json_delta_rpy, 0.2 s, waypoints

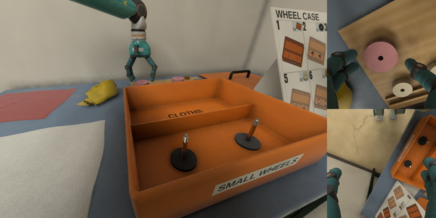R 293 -83 343, 0 0 -100, 0 100 0, 126, tips 0 -75 146, 12 74 147, -12 74 147. L 488 517 47, 0 1 -100, 56 -83 -1, 75, tips 0 47 145, 12 -46 146, -12 -45 146. Base. Head 45 30. Camera 172 64 198, 61 61 -50, 71 -71 0

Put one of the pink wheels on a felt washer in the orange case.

{"right": {"position": {"x": 0.0, "y": -0.1, "z": 0.1}, "rotation": {"roll": 0.1, "pitch": -0.1, "yaw": 0.0}}, "left": {"position": {"x": 0.0, "y": 0.1, "z": -17.9}, "rotation": {"roll": -0.3, "pitch": -0.7, "yaw": 0.2}, "thumb": {"thumb_x": 0.0, "thumb_y": 0.2, "thumb_z": 0.0}, "index": {"index_x": 0.0, "index_y": -0.6, "index_z": -0.1}, "middle": {"middle_x": 0.0, "middle_y": -0.4, "middle_z": 0.0}}, "base": {"forward": -0.1, "left": 0.4, "turn_left": -0.1}, "head": {"pan": 0.0, "tilt": -0.3}}
